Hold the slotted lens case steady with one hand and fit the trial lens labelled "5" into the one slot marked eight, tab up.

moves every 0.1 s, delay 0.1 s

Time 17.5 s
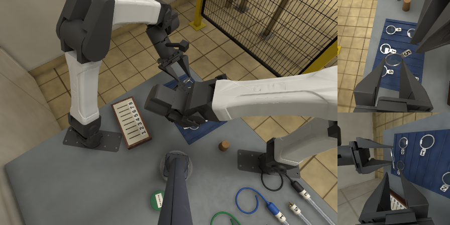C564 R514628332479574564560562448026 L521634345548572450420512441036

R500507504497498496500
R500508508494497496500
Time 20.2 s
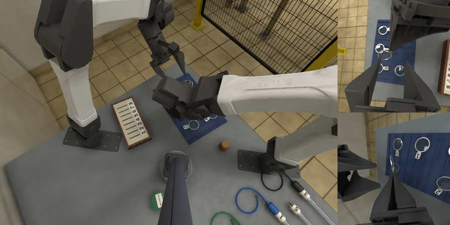C564 R518632332474581553561556445001 L511625336543580458413524457054

R511498486480495509500 L441497446524522503476
R504489493481496511500 L447504451526522501500
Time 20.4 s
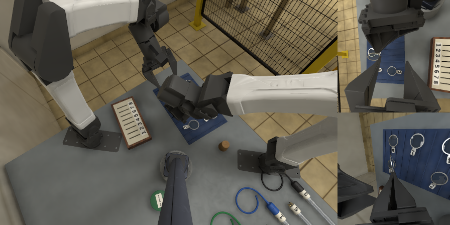C564 R519631330470583547560555441001 L503623328539584463410527467054

R496486498482496512500 L453510453527523500500
R489487504482497511500 L458516455525523501500
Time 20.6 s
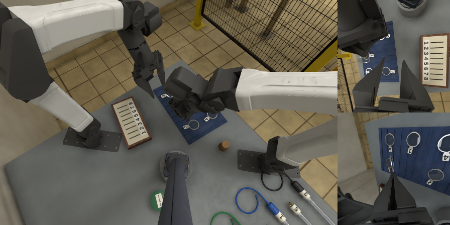C564 R521631330466585540557553437001 L496622320537588470407532480030

R479484511481499513500 L462521457523522502500
R471483517481501514500 L468525460521521502500
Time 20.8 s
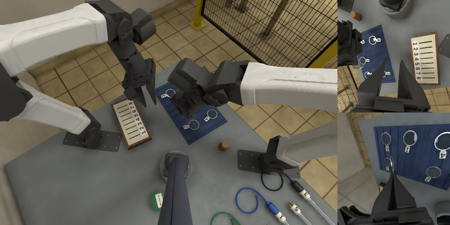C564 R520629331462586534554551433001 L490623311534591475406533494030

R464489520479503513500 L474528465519520501500
R457494521478503512500 L479529470518520501500
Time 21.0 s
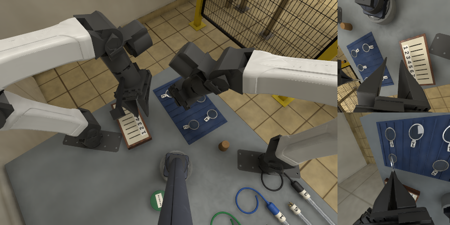C564 R516626336455585529549550429001 L485626304531593479406533508030

R450497520476503512500 L486528475517520500500
R443500519475503512500 L492527481517520500500
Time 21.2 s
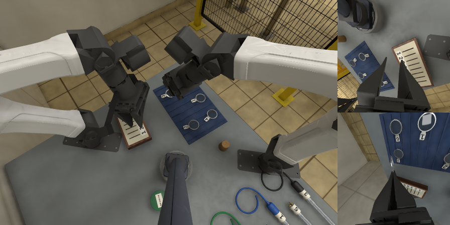C564 R510624340451584523545547424001 L481630298528594482408531523030

R437506511474501510500 L498526488518521499500
R431512497473500508500 L504525496520522499500
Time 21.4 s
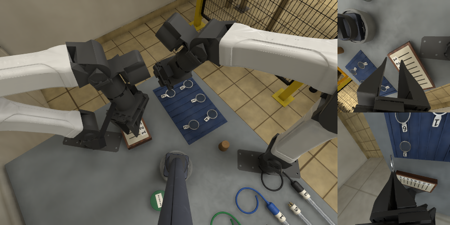C564 R501623344446583516542543420001 L479633293525596484411529536030

R430516481472498505500 L513520506522521497500
R434518468471498502500 L524511515525519494500
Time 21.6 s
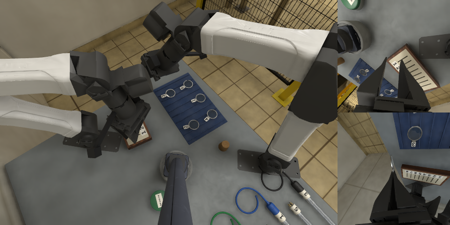C564 R493624347443581510540539417001 L478635291523596487415527546030

R439516455470497500500 L530506525527517493500
R445513443469496498500 L533502533529516492500
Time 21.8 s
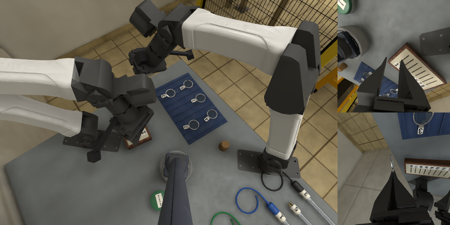C565 R480626345440580500540530413001 L480638292523597496422521559030

R455511440469496497500 L530503539528513493500
R467510442470497497500 L523509541525510496500
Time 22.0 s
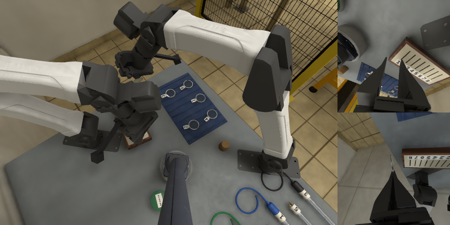C564 R471627339438578489542521412001 L482640295524597505426515566030

R478515450473498497500 L516513537521507498500
R488525463478499497500 L511512528
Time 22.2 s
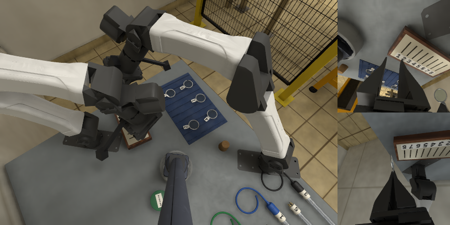C564 R465627332438576479544511411001 L485641300525596514429508570030

R492528475 L507511520
hold
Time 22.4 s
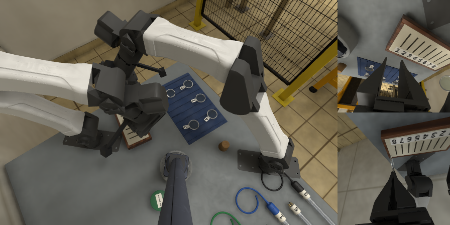C564 R463629327439574472544503410001 L486642303527594520431505572030

R496521489
hold
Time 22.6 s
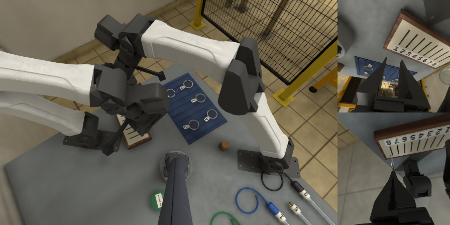C564 R463630326439574470544499410001 L487642305527594521431503572030

hold
R495500493497499503500 L500516504502498501500
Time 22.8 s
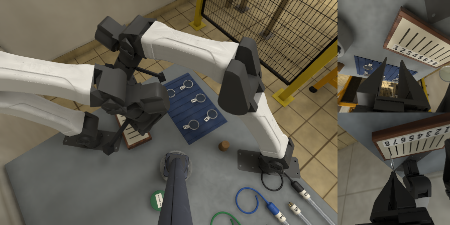C564 R463630326439573469544499410001 L487642305527594522431503573030

R494488493499499506500 L499524503501496501500
R494486492499499507500 L498528501
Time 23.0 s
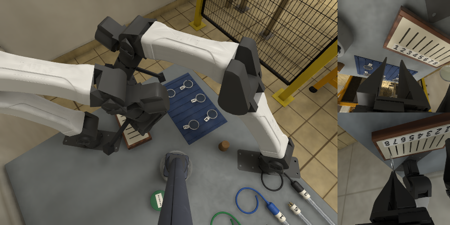C564 R463630326439573469544499410001 L487643305527594522431503573030

R493486491 L500524500501497501500
R491484490500499508500 L504516500501498499500
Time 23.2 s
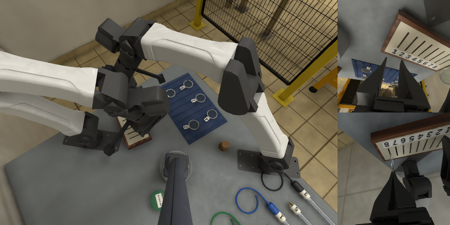C564 R463632326439573468544498410001 L485647305524594522431501572030

R490483490500498509500 L505511501
R490484490500498510500 L496510501501499502500
